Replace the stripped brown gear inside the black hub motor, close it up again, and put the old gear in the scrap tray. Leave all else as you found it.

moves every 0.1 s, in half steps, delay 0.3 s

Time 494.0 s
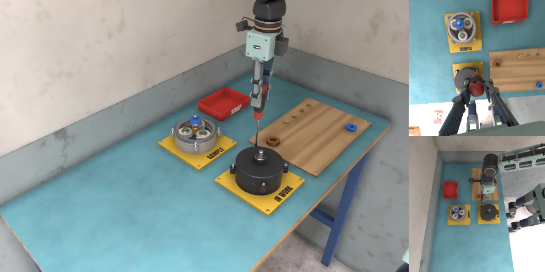C537 R537622449500600499537501593031e590522385

R502500498500388500500
R500500496502388500500
R502500496502384500500
R504498498500386500500
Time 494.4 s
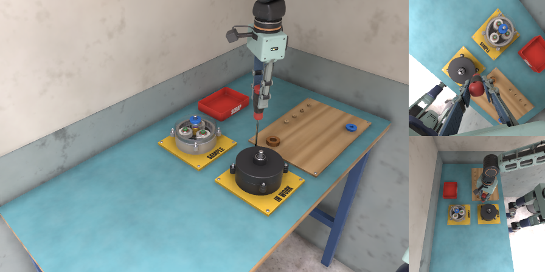C537 R536622448500600500454500589031e594521389

R504500498500388500500e512498510
R502500498500394500500
R500500498502432500500
R500500500500476500500
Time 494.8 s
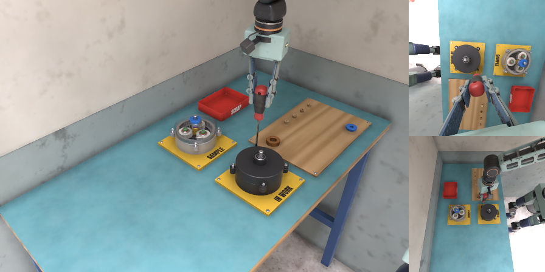C537 R537622448500600500403500523031e597520391

R500502500
R500504500
R500508500
R500510500500508500500
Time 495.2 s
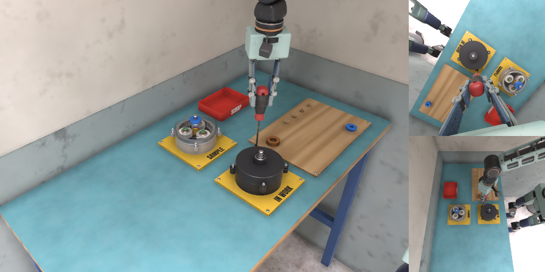C537 R537622447500600500400500493031e598520392

R498508500500546500500
R496506500500590500500
R496506500500610500500
R496506502498616500500
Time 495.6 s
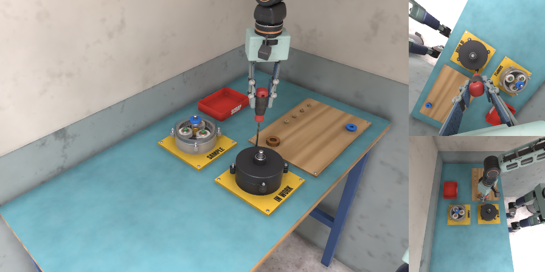C537 R537623448500600500400500507031e597520392

R498506502498616502500e480504484
R498506502500614502500
R498506502500616500500
R498506504498616500500
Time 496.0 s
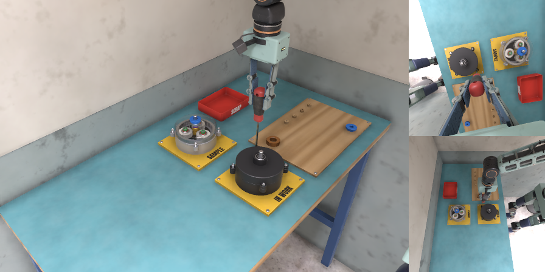C537 R537623448500600500438500578031e594521389

R500506504498616502500
R500506502500616502500
R500506500500616500500e478508476
R500506500500614500500
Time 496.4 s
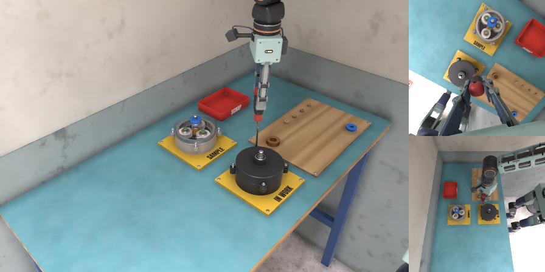C537 R537623449500600499517501598031e590522387

R500506500500614500500
R500506500500616502500
R502506500500618502500
R500506500500608502500e478512478
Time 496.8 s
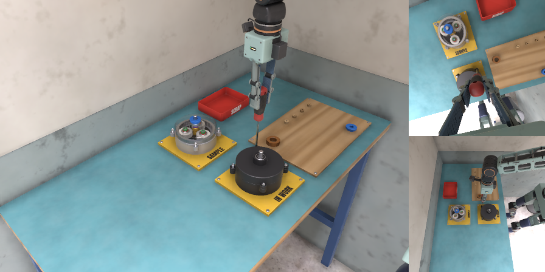C537 R537623449500600500585500552031e586524382

R500506500500570502500
hold
hold
hold
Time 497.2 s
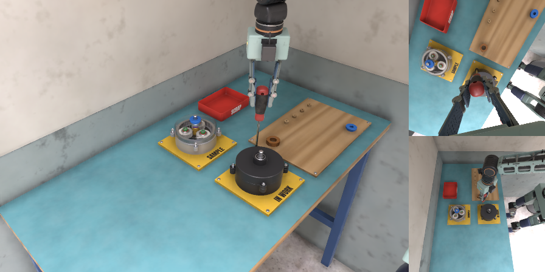C537 R538623449500600500599500484031e582526378

R498506500500540502500
R498506500500576502500
R498506498500588502500
R498506498500588502500
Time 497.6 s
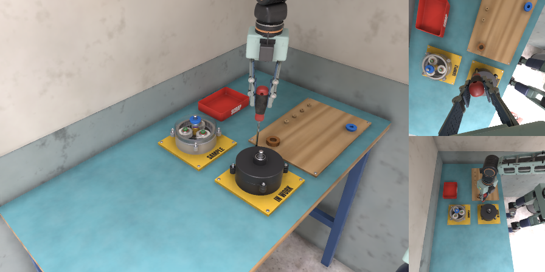C537 R538623449500600500596500472031e582526378

R498506498500592502500e476516478
R498506498500588502500
R496506498500558502500
R498506500500524502500
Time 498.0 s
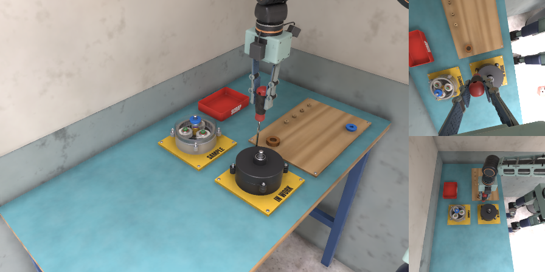C537 R538623449500600500561500421031e578529374

hold
hold
R498504500
R498500500500502502500
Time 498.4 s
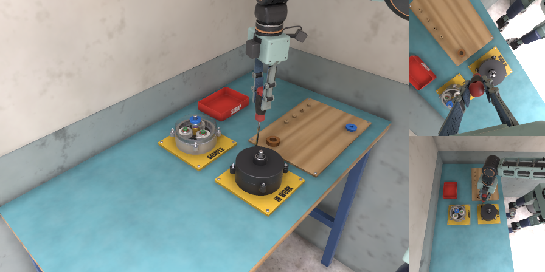C537 R538623448501600500541500409031e576530373

R498490500500488502500
R498480500500468502500
R500472500500436502500
R500470500500412500500
R496474494500402500500
R490482488500396500500
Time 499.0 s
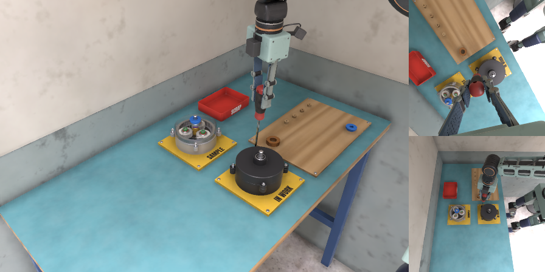C537 R538620448500600500556500417031e579527374

R484490484502396500500e516490506
R480496482502396500500
R480500478500396500500
R480500478500396500500
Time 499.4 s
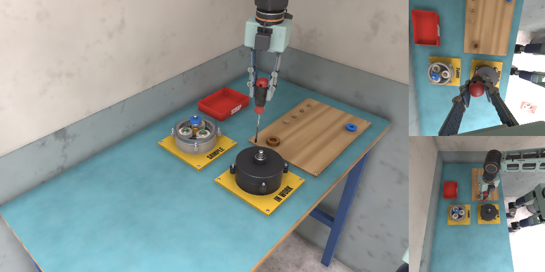C537 R536616447500600500598500478031e585523376

R480498478500396500500
R480498476500396500500
R480500476500396500500
R480500478500392500500e504498504
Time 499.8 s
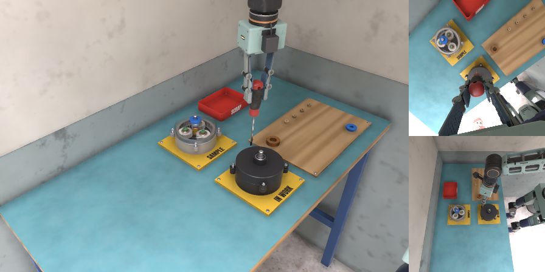C537 R532616442500600500584500554031e588522378

R478500478500392500500
R478500476500394500500
R480500478500396500500
R480500478500394502500
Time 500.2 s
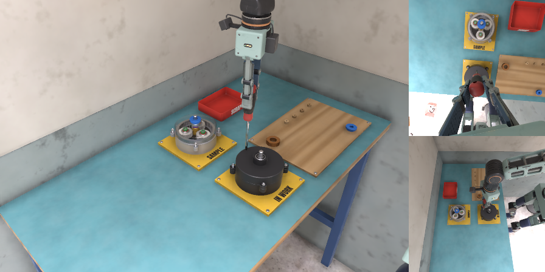C537 R527615437500600500520500598031e589521380

R480500478500396502500
R482500480502396500500
R484504482502396500500
R488510486500392500500e500502508
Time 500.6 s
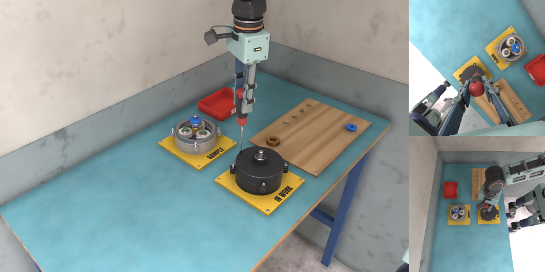C537 R522616432500600500445500583031e591521382

R496514494500398500500
R498516498500410500500
R500514500500432500500
R500510500500456500500
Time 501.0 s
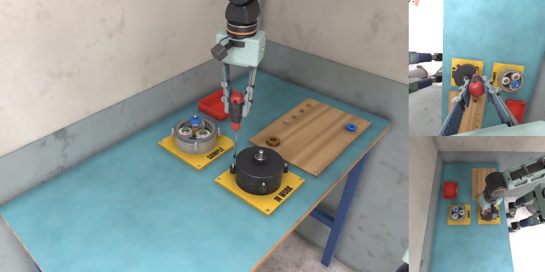C537 R519617429500600500402500519031e591521384

R500504500500478500500
hold
hold
hold
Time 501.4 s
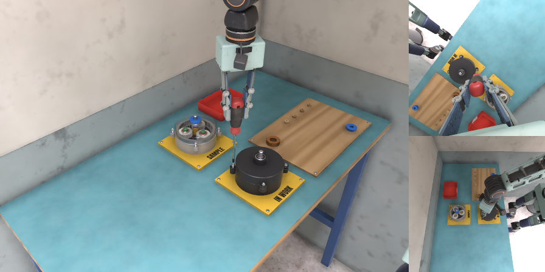C537 R519620429500600500403500475031e592522387

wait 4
R500502500
R500504502
R502508502
R502510502
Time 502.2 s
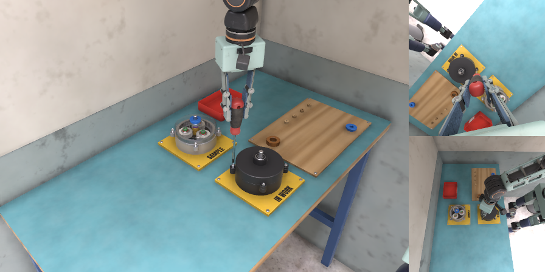C537 R519620429500600500403500474031e591522387

R500512500
R500510500
R500508500500506500500
R498506500500546500500
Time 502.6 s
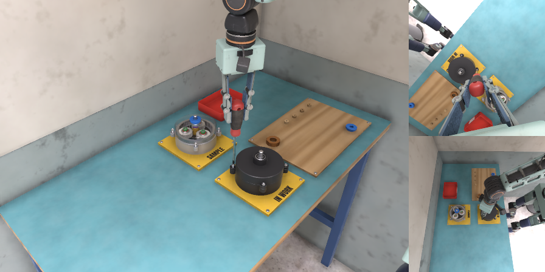C537 R519622429500600500403500474031e591522387

R496506498500590500500
R496506500500610500500
R496506500500616500500e482506476
R496506502498616500500
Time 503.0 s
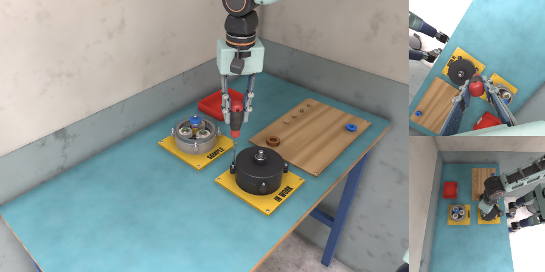C537 R519622429500600500400500507031e590522386

R496506502500616500500
R498506502500618500500
R498506502500618502500
R500504502500616502500e484504476
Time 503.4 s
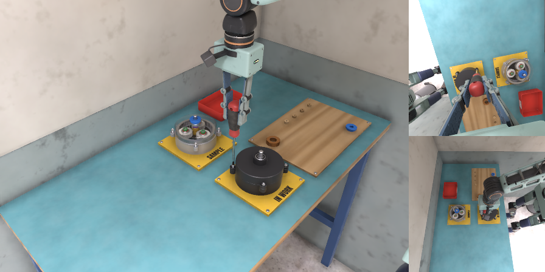C537 R519622430501600500439501580031e586524382

R498504502500614500500
R498504502500616500500
R500504500500616500500
R502504500500616502500
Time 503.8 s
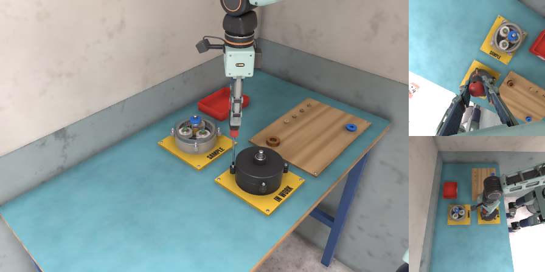C537 R519622430500600500521500598031e583525377

R500504500500616502500e484510472
R500504500500616500500
R498504498500614500500
R500504498500616502500
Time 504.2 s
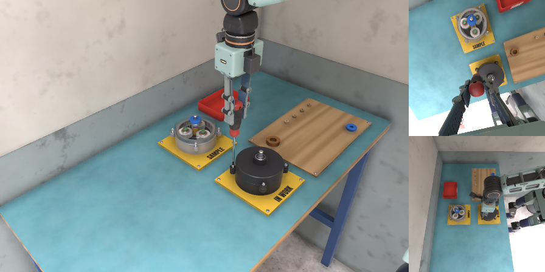C537 R519622431500600500588500548031e580526373

R500504498500616502500
R500504498500616502500e478518470
R498504498500616500500
R498504496500614500500
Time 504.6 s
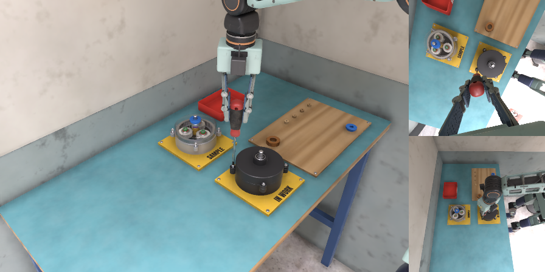C537 R520622431500600500594500465031e577529368

R498504496500608500500
R498504498500566502500
R498504498500524502500
hold
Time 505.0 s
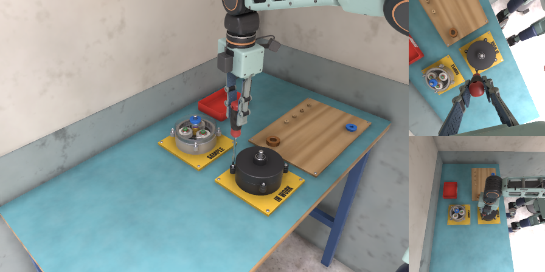C537 R520622430500600500536500407031e572533362

hold
R498496500
R498490500500492502500
R498490500500452502500
R500496502502410500500e514484516
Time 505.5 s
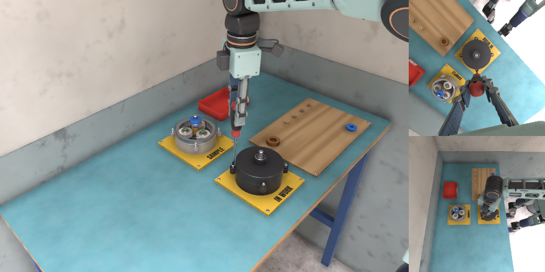C537 R520622430500600500526500403031e572533362

R500498504502390500500
R498498502500386500500
R498498502500388500500
R498500502500386500500
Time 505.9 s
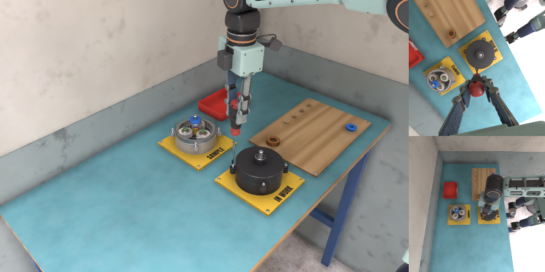C537 R520621430500600500566500425031e575530365

R496500500500386500500e514490520
R496498500500386502500
R498500498502388500500
R500500500502384500500
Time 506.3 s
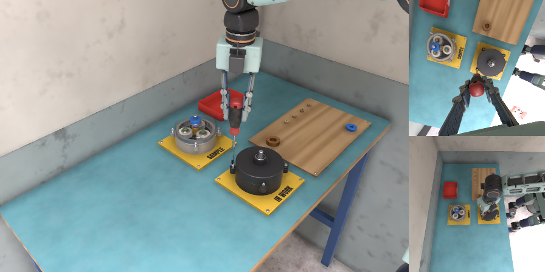C537 R519621431500600500600500501031e579527371

R498498498500384500500
R498498498500388500500
R500500498500384500500e512494516
R502500496500386500500
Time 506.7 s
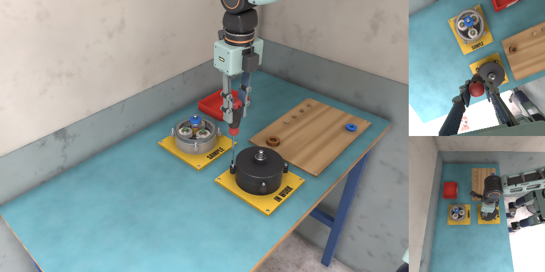C537 R519621430500600500565500576031e583525376

R500500496500384500500
R500500498502386500500
R502498498502386500500
R504498498500388500500
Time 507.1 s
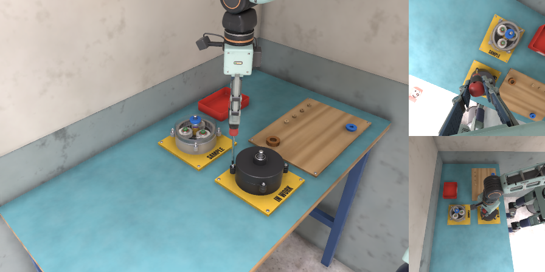C537 R518621430500600499486501599031e585524380

R502500498500384500500
R502500498500384500500e512498512
R504500498500386500500
R504500498500394500500
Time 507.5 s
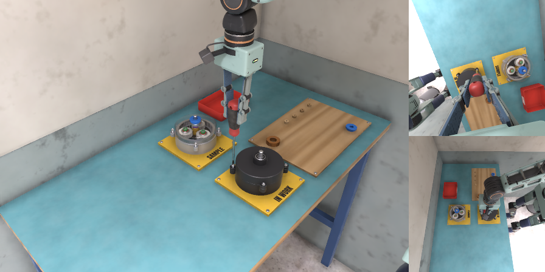C537 R519621429500600500416500554031e589522384

R502500502500434500500
R500500502500474500500
R500502500
R500504500
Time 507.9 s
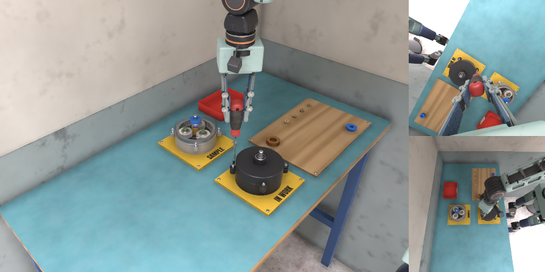C537 R519621429500600500402500478031e591522387

R500508500
R500510500500508500500
R498508500500548500500
R498506500500590500500
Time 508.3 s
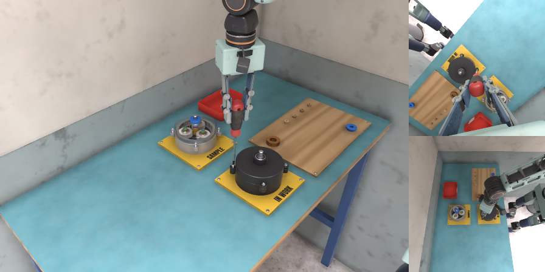C537 R519622429500600500404500474031e591522387

R496506500500612500500
R496506500500614500500e482504476
R498506500498616500500
R498506500498614500500
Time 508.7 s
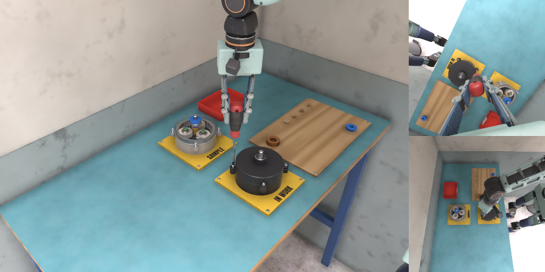C537 R519623429500600500402500518031e589523385

R496506500500616500500
R496506500500616500500
R498506502498616500500e482508478
R498506502498618502500
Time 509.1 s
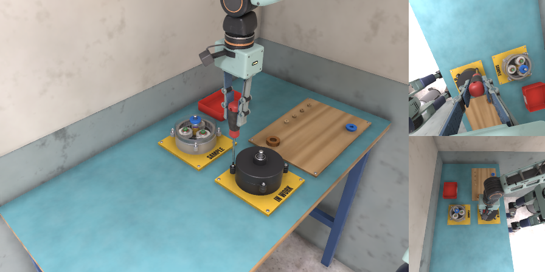C537 R519623430500600500449500586031e586524380

R498506502500616502500
R498506500500614502500
R500506502500614502500e484510476
R498506502500616502500
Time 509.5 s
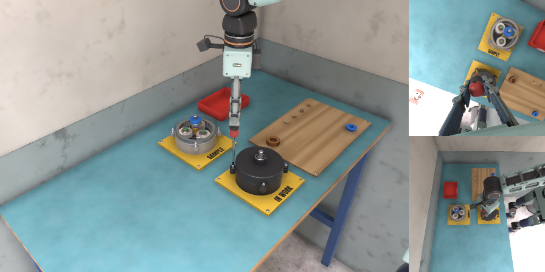C537 R519623430501600500532500595031e582525376

R498506500500616502500
R500506500500618502500
R500506500500616502500e482514470
R498506498500618502500
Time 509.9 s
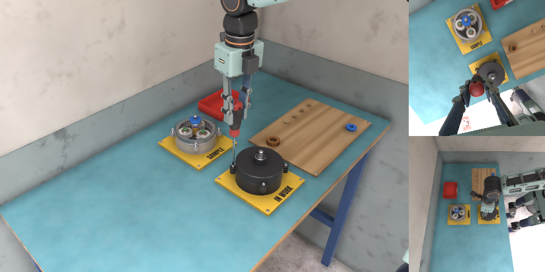C537 R519623431501600500592500539031e579527371

R498506496500616500500
R498506496500616500500
R498506498500616502500
R498506496500608502500e480520470
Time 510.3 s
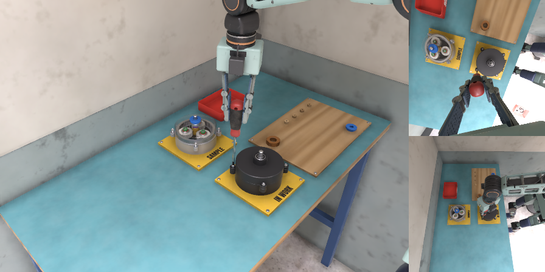C537 R520623431500600500589499455031e575530366

R498506498500568502500
R496506498502526500500
hold
hold
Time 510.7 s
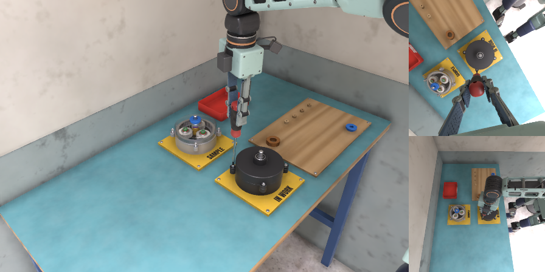C537 R520623430500600500531500405031e571534361

R500498500500500502500
R500490500500492502500
R498488500500452502500
R498494502500410502500
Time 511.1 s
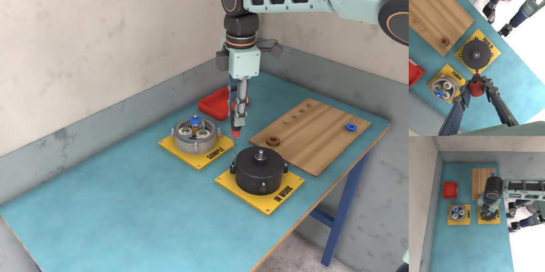C537 R520623430501600500526500404031e571534361

R500498502500390500500
R500500502500386500500e518484522
R498498502502384500500
R498500502502386500500
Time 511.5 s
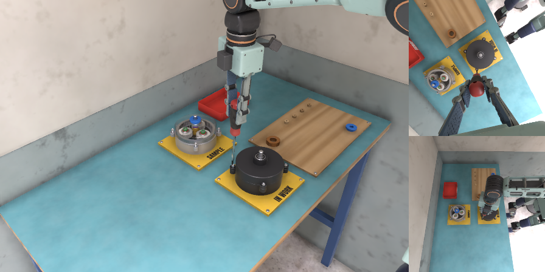C537 R520621430500600500566500424031e575530365

R498498500500386500500
R498498500500386500500
R498498500500386500500
R498500500500386500500e512492520
